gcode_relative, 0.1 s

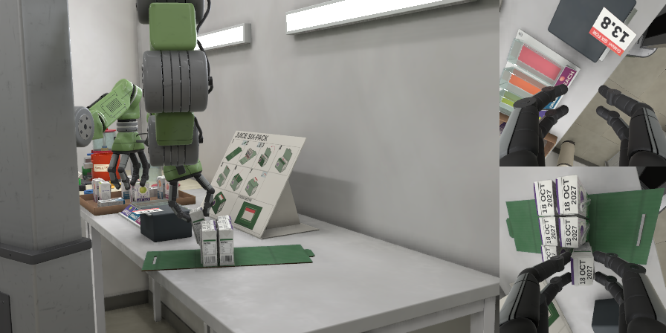R 377 17 100, 13 -23 -96, -66 71 -26, 28, tips 18 -22 147, 18 22 146, -18 25 146, -18 -23 146. L 462 340 139, 0 -1 -100, -100 -9 0, 45, tips 18 31 147, 18 -31 147, -18 -31 147, -18 30 146. Base. Camera -651 -881 387, 81 58 -13, 58 -82 -2

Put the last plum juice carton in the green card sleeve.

T1 G91 G1 X0.7 Y-2.0 Z-4.2 A0.0 B0.0 C0.0 S13.3
T2 G91 G1 X0.0 Y0.0 Z0.0 A0.0 B0.0 C0.0 S45.3
